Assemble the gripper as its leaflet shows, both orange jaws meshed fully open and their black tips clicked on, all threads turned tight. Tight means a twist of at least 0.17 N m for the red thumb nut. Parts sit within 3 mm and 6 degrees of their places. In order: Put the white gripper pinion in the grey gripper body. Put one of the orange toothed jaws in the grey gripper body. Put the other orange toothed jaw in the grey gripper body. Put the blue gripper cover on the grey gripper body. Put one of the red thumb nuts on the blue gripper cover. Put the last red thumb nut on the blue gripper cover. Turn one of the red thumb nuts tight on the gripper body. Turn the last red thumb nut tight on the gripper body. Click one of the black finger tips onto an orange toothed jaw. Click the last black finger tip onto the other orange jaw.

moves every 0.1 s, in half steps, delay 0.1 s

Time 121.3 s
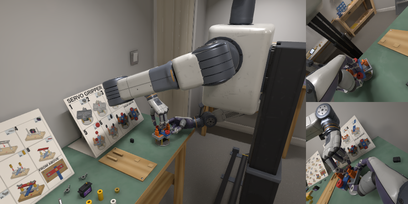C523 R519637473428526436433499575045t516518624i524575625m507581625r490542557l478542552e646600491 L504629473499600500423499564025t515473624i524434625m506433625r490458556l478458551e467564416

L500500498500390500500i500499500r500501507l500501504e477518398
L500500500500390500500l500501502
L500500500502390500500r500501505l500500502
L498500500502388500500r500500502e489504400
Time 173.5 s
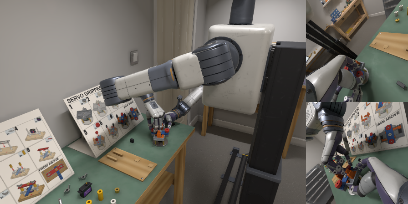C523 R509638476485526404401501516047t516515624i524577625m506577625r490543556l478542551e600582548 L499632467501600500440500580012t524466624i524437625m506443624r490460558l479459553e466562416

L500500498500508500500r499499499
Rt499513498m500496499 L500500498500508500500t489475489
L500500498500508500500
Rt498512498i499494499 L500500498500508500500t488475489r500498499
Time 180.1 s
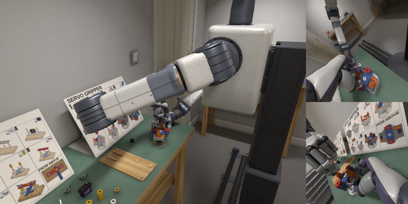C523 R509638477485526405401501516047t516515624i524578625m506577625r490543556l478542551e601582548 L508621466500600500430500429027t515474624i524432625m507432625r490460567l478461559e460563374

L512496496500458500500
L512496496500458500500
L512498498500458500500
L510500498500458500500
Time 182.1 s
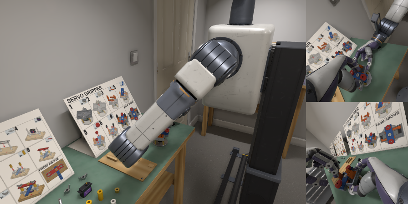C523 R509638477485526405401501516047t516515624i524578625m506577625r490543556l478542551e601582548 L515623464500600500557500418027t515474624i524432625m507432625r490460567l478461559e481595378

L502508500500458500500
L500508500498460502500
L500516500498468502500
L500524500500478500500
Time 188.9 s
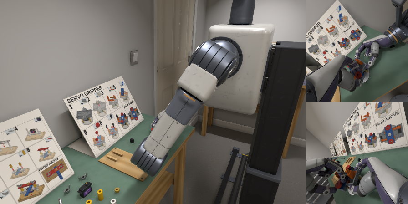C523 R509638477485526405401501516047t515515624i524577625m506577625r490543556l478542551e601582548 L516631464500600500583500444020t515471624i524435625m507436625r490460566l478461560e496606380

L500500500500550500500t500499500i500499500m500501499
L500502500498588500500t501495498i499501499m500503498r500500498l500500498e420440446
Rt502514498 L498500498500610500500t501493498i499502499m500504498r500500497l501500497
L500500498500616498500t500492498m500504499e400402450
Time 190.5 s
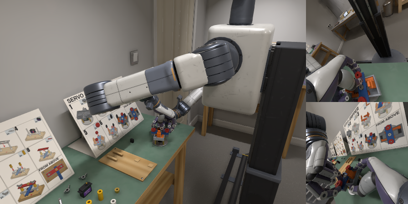C523 R509638477485526405401501516047t515515624i524577625m506577625r490543556l478542551e601582548 L515631464500600501400500505016t516469624i524438624m507438625r490458557l478458551e459561395

L502498502498618500500
L502498502498618500500e536484604
L502498500498610500500t498491497i499503499m500505497
L502498500498574500500t499498500i500501500m500502500
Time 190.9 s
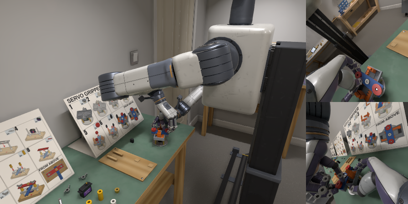C523 R509638477485526405401501516047t515515624i524577625m506577625r490543556l478542551e601582548 L515631464500600501433499574016t516469624i524438625m506438626r490457556l478458551e465559415

L502496500t500501500i500499500m500499500
L500490500498494500500t500503500i500496500m500496500
L500486500500466500500t500503500i500496500m500496500
L500490500500432500500e475502447
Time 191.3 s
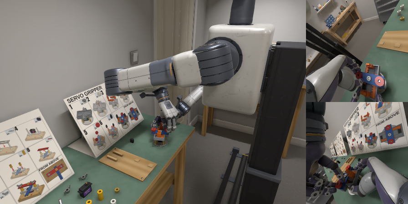C523 R509638477485526405401501516047t515515624i524577625m506577625r490543556l478542551e601582548 L516630464500600500447500585021t516472624i524436625m506435626r490457556l478458551e468557422

L500496498500406500500t500501500m500497500r500501502l500501501e469510424
L498500498500392500500t499501500i500499500r500503503l501502505
L500500498500390500500t499501500r500502506l500501504e469508400
L500500500502390500500i500499500r500501504l501502504
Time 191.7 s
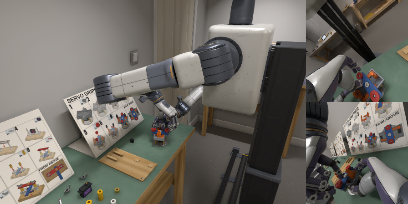C523 R509638477485526405401501516047t515515624i524577625m506577625r490543556l478542551e600582548 L516629464500600500408500538026t516473624i524434625m506432626r490460559l478460553e463559409

L500500500502390500500r500500503l500501504
L500500500502390500500r500500502l501501504e486498405
L500500498502390500500r500500502
L502500498502394500500r500500502e506524412
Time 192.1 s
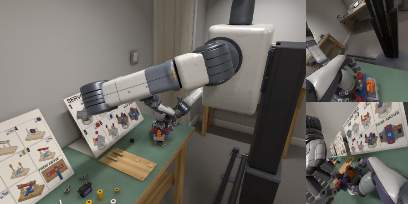C523 R509638477485526405401501516047t515515624i524577625m506577625r490543556l478542551e601582548 L515629464499600499406499466027t515474624i524433625m506432626r490460563l479461558e458559391

L504498499502396498500r500500502l500500501e533578405
L502498500502398500500r500500502e554606410
L500500500502396502500
L500502500500392502500
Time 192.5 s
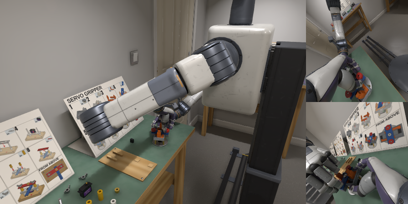C523 R509638477485526405401501516047t515515624i524577625m506577625r490543556l478542551e601582548 L516629464500600499450499413027t515474624i524433625m506432626r490460565l479461559e463570373

L500500502500390502500
L498500502502390502500
L498500502503388504500
L500500502501388504500
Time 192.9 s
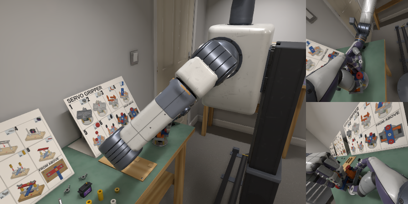C523 R509638477485526405401501516047t515515624i524577625m506577625r490543556l478542551e601582548 L516629464501600500521499402027t515474624i524433625m506432626r490460566l479461560e476588368

L502498502500390502500e596584563
L502498500500420502500
hold
L498500500498490502500
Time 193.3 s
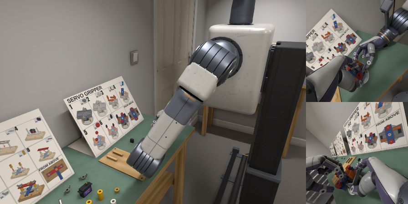C523 R509638477485526405401501516047t515515624i524577625m506577625r490543556l478542551e600582548 L516629464501600501574500433027t515474624i524433625m506432626r490460566l479461560e493604376

hold
L500500500
L502504500500494500500
L500510500500480500500
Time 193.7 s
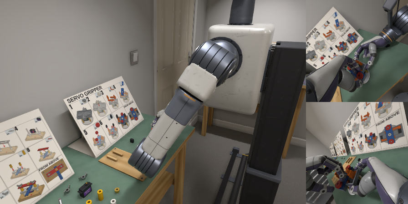C523 R509638477485526405401501516047t515515624i524577625m506577625r490543556l478542551e601582548 L515629464500600500575500434027t515474624i524433625m506432626r490460566l479461560e494605378

L500514500500474500500t500495500i500503500m501506499
L500510500
L500506500500498500500t500495500i500503501m500506500
L500502500500506500500t500501500i500504500
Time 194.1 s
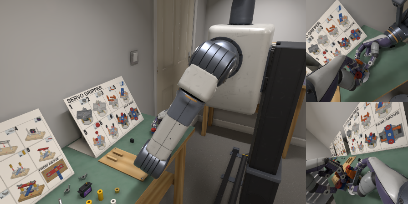C523 R509638477485526405401501516047t515515624i524577625m506577625r490543556l478542551e601582548 L516631464500600500583500444020t515470624i524435625m507436625r490460566l479461560e498607379

L500500500500524500500t500496499i500500499m500501500
L500500500498562500500t500492498i499501499m500502498r500500497l501500498e439460464
L500500500500596500500t501490497i499501499m500502498
L498500498500614500500i499503499m500503498r500500497l501500497
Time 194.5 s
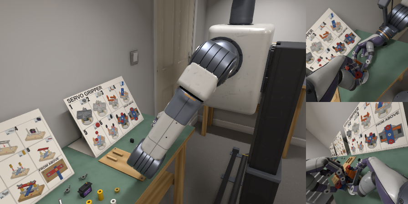C523 R509638477485526405401501516047t515515624i524577625m506577625r490543556l478542551e601582548 L516632464500600499565499424018t516469624i523436625m506438625r490460564l479461559e494604376

L500500498502616498500t500491497i500504499m500504498r500500497l501500497e401402456
L500498500500618498500t499490497i500505499m500505498
L500498500500616498500t499489497m500506498r500500497l500500498
L500498502502610498500r500500497l500500498
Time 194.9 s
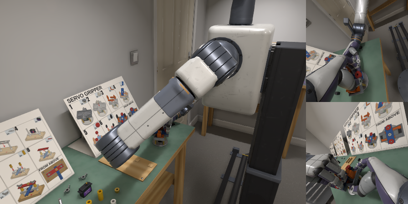C523 R509638477485526405401501516047t515515624i524577625m506577625r490543556l478542551e601582548 L516632464499600499491499400016t516468624i524437625m506438624r491460561l480461555e474586368

L498498500501604496500l500500498
L498498500501600496500i499504499r499499498l500499498e446406564
L498498502500598498500
L500498502500602500500
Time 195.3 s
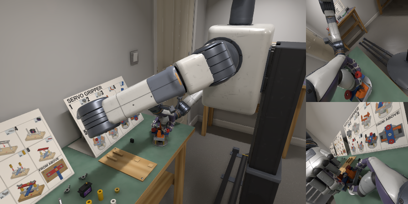C523 R509638477485526405401501516047t515515624i524577625m506577625r490543556l478542551e601582548 L515632464499600500429500430016t516468624i524437625m506438625r490460558l479460553e461567376

L502498502500608498500r500499499l500499499
L502498500500616498500
L502498500498620498500
L502498500498618500500t499489497r500499499l500499499
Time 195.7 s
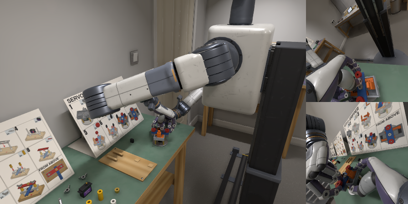C523 R509638477485526405401501516047t515515624i524577625m506577625r490543556l478542551e601582548 L515632464500600501400500496016t516468624i524437625m506438625r490459557l478459552e460562392

L504498501498618500500e527488611
L504498499498618500500
L502498500498618500500m500505498r500499500
L502498500498594500500t499495498i500502499m500502499e531484576
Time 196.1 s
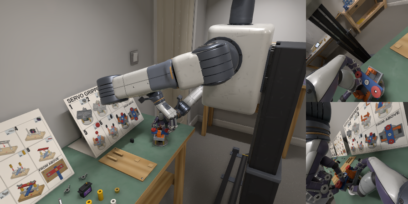C523 R509638477485526405401501516047t516515624i524577625m506577625r490543556l478542551e601582548 L515631464500600500427500568016t516468624i524437625m506438625r490458556l478458551e464560413

L500498500498554500500t500501500i500499500m500499500r500501500
L500494498498510502500t500502500i500497500m500497500r500501500
L500488498500478502500t500503500i500496500m500496500
L500486498500446502500i500497500
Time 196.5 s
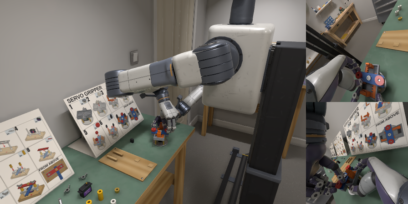C523 R509638477485526405401501516047t516515624i524577625m506577625r490543556l478542551e600582548 L516631464500600500450500587021t516471624i524435625m506436625r490459556l478458551e468558422

L500494498500418500500i499500500e471508434
L500500498500398500500t500502500i500501500m500499500r500501502l500501503
L498500500502392500500i500500501
L500500500502390500500m500499500r500501506e475510397
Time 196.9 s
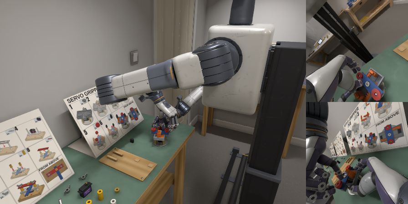C523 R509638477485526405401501516047t515515624i524577625m506577625r490543556l478542551e601582548 L516629464499600499411500546024t516473624i524434625m506433625r490459557l478459552e464560411

L500500498502390500500i500499500r500500504l501502503
L500500498502390500500r500500503l501502503
L500500500502390500500r500500502l501501503e488496407
L502500500502392500500t499501500r500500502e500510413
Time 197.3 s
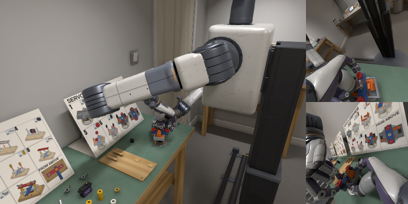C523 R509638477485526405401501516047t515515624i524577625m506577625r490543556l478542551e600582548 L515629464499600499404499474026t516474624i524433625m506433625r490460562l479461556e459561392

L502498500502394498500r500500502l500500502e523554407
L502498500502396500500r500500502l500500502e553600404
L500500500502394502500r500500502
L500500500502394502500l500500501
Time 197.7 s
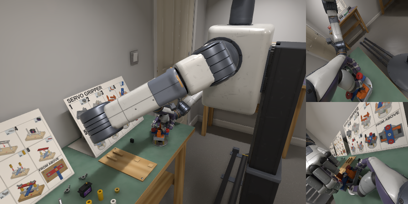C523 R509638477485526405401501516047t515515624i524577625m506577625r490543556l478542551e601582548 L516629464500600499444499417027t515474624i524433625m506433625r491460565l479461559e463570374

L500500502502392502500
L498500502500390502500
L498500502500388502500
L500498502501388504500
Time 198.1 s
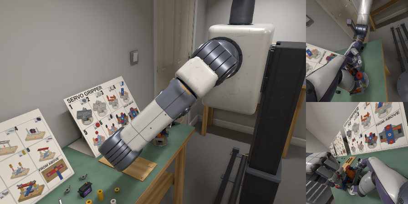C523 R509638477485526405401501516047t515515624i524577625m506577625r490543556l478542551e601582548 L516630464501600499514499401027t515474624i524433625m506433625r491460566l479461559e476588367

L500500500501388504500
L502498500501406504500
L502498500500446502500
L500500500498480502500
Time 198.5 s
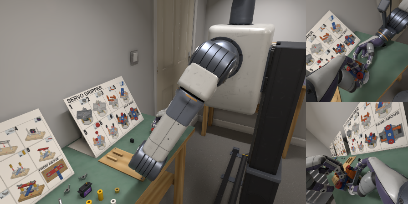C523 R509638477485526405401501516047t515515624i524577625m506577625r490543556l478542551e601582548 L516629464501600501572500431027t515474624i524433625m506433625r491460566l479461559e495605374

hold
hold
L500506500500484500500e510506511
L500514502500472500500t500496500i500504500m500504500
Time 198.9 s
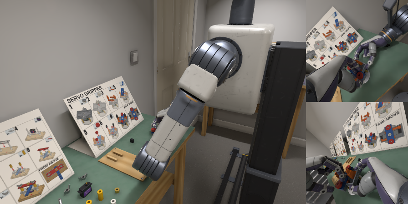C523 R509638477485526405401501516047t515515624i524577625m506577625r490543556l478542551e601582548 L515630464500600500575500434027t515474624i524433625m506433625r491460566l479461559e498606376

L502512502500478500500
L502506500500494502500t500496500i500504500m500504500
L500500498500504502500t500496500i500503500m500503500
Rt500514498 L498500498500514500500t501498500i499500500m500501500
